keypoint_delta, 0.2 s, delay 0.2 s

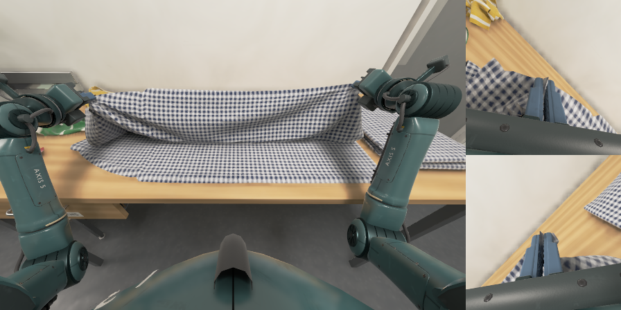R 370 176 486, 8 22 97, 83 52 -19, 4. L -413 196 449, -6 23 97, 85 -50 17, 4. Base. Head 0 43. Camera 1201, 0 68 73, 100 0 0

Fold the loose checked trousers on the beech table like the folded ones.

R497480543509522495498520493 L503479532491521494501519492 B500500500
